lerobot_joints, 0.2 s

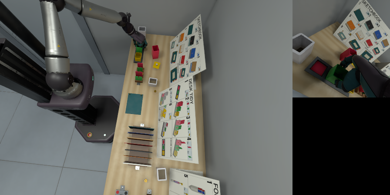R joints -88 56 -48 90 12 33 56, 434 412 75, -6 -4 -100, 99 -10 -6, 39, tips 15 22 125, 23 75 126, 6 75 125, -10 43 56, -22 42 51. Torso joints 671. Base. Camera 481 -316 881, 1 36 -93, 100 1 1
{"j1.pos": -88.4, "j2.pos": 55.9, "j3.pos": -48.2, "j4.pos": 90.0, "j5.pos": 12.5, "j6.pos": 32.6, "j7.pos": 56.0, "grip.pos": 40, "thumb_x.pos": 15.4, "thumb_y.pos": 21.6, "thumb_z.pos": 124.5, "index_x.pos": 23.4, "index_y.pos": 75.1, "index_z.pos": 125.7, "middle_x.pos": 6.2, "middle_y.pos": 75.2, "middle_z.pos": 125.2, "ring_x.pos": -10.4, "ring_y.pos": 43.0, "ring_z.pos": 55.8, "little_x.pos": -22.0, "little_y.pos": 41.8, "little_z.pos": 50.9, "t1.pos": 671.4, "forward.pos": 0.0, "left.pos": 0.0, "turn_left.pos": 0.0}

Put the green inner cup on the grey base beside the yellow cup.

{"j1.pos": -88.2, "j2.pos": 56.5, "j3.pos": -48.0, "j4.pos": 89.6, "j5.pos": 12.7, "j6.pos": 31.9, "j7.pos": 56.3, "grip.pos": 24, "thumb_x.pos": 16.9, "thumb_y.pos": 43.2, "thumb_z.pos": 119.4, "index_x.pos": 22.4, "index_y.pos": 63.6, "index_z.pos": 123.6, "middle_x.pos": 6.2, "middle_y.pos": 65.2, "middle_z.pos": 122.2, "ring_x.pos": -10.7, "ring_y.pos": 43.3, "ring_z.pos": 55.7, "little_x.pos": -21.3, "little_y.pos": 41.0, "little_z.pos": 51.6, "t1.pos": 671.4, "forward.pos": -0.1, "left.pos": 0.1, "turn_left.pos": 0.0}
